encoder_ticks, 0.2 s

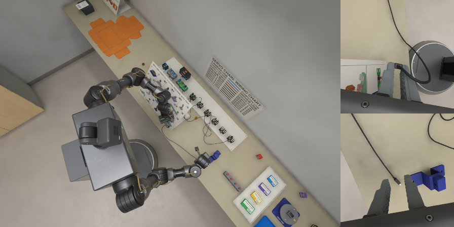R joints 19 -5 17 86 -41 -92 -79, 564 -246 910, 23 10 -97, 94 23 25, 26. L joints 49 31 -77 98 -59 -19 49, 433 86 919, 0 -47 -88, -100 0 0, 12. Torso joints 929. Base. Camera 222 -220 2284, 19 27 -94, 91 -41 6
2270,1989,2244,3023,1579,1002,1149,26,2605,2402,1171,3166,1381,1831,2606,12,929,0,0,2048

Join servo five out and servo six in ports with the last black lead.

2306,2038,2210,2914,1554,1032,1099,26,2605,2402,1171,3166,1380,1831,2606,0,929,0,0,2048
